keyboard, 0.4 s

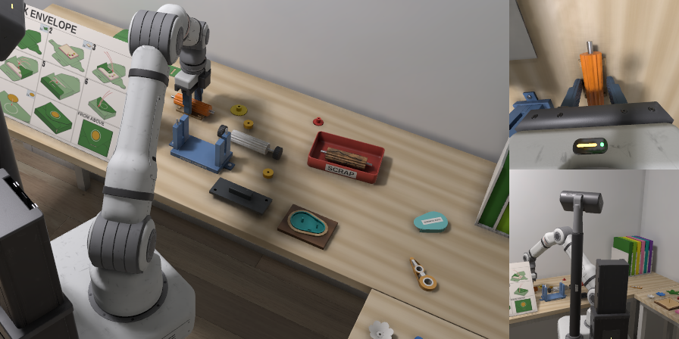R -98 1179 1430, 0 100 0, 46 0 89, 44. Base. Camera 1205, 4 70 71, 100 -6 0

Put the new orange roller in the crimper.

> s1 x26
